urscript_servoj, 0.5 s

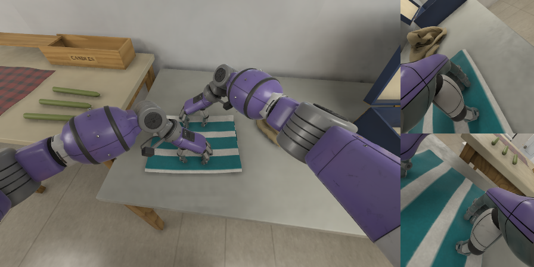R joints 93 7 -68 40 94 -65 -70, 600 20 20, 0 0 -100, 0 100 0, 45, tips 15 17 124, 21 77 125, 4 77 125, -13 77 122. L joints 78 36 -70 100 80 -59 -39, 441 20 20, 0 0 -100, 0 100 0, 45, tips 15 -17 125, 21 -77 126, 4 -77 125, -13 -77 122. Torso joints 398. Base. Head 0 52. Camera 171 0 511, 62 0 -79, 0 -100 0
servoj([1.6182, 0.1223, -1.1842, 0.6974, 1.6462, -1.1403, -1.2271]) # right
rq_move(135) # right
set_thumb([0.015, 0.017, 0.124]) # right
set_index([0.021, 0.077, 0.125]) # right
set_middle([0.004, 0.077, 0.125]) # right
set_ring([-0.013, 0.077, 0.122]) # right
servoj([1.3693, 0.6332, -1.2253, 1.7382, 1.3949, -1.0225, -0.6749]) # left
rq_move(135) # left
set_thumb([0.015, -0.017, 0.125]) # left
set_index([0.021, -0.077, 0.126]) # left
set_middle([0.004, -0.077, 0.125]) # left
set_ring([-0.013, -0.077, 0.122]) # left
set_torso([0.398])
set_base([0.000, 0.000, 0.0000])
set_head([0.0002, 0.9089])

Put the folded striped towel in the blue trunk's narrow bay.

servoj([1.6176, 0.1200, -1.1848, 0.6920, 1.6458, -1.1406, -1.2297]) # right
rq_move(212) # right
set_thumb([0.016, 0.036, 0.121]) # right
set_index([0.020, 0.065, 0.123]) # right
set_middle([0.004, 0.069, 0.124]) # right
set_ring([-0.013, 0.068, 0.122]) # right
servoj([1.3684, 0.6321, -1.2269, 1.7347, 1.3937, -1.0230, -0.6763]) # left
rq_move(221) # left
set_thumb([0.016, -0.040, 0.120]) # left
set_index([0.021, -0.063, 0.123]) # left
set_middle([0.004, -0.068, 0.124]) # left
set_ring([-0.013, -0.068, 0.122]) # left
set_head([0.0002, 0.9078])
